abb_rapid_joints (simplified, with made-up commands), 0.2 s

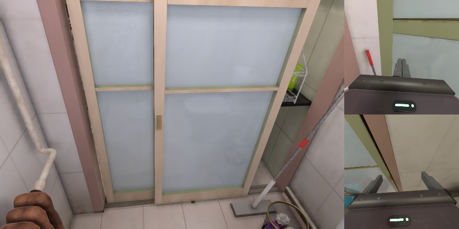R joints 109 108 -99 131 -48 -18 -75, 498 -400 1195, 82 0 -57, 0 -100 0, 109. L joints 108 66 -120 45 3 -3 -75, 721 740 1344, 90 43 0, 43 -90 0, 0. Torso joints 830. Camera 1818 22 1556, -82 13 -56, 13 99 4
T_ROB_R: MoveAbsJ [109.2,107.6,-98.6,130.6,-48.3,-17.6,-74.6], v10, fine, tool0;
T_ROB_R: g_MoveTo 109.0;
T_ROB_L: MoveAbsJ [108.1,65.7,-120.1,45.0,3.5,-3.5,-75.2], v10, fine, tool0;
T_ROB_L: g_MoveTo 0.0;
Set_torso [830.1];

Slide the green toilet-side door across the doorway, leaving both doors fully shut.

T_ROB_R: MoveAbsJ [109.2,107.5,-98.7,130.5,-48.2,-17.7,-74.6], v10, fine, tool0;
T_ROB_L: MoveAbsJ [108.1,65.5,-120.1,44.9,3.3,-3.7,-75.2], v10, fine, tool0;
T_ROB_L: g_MoveTo 5.0;
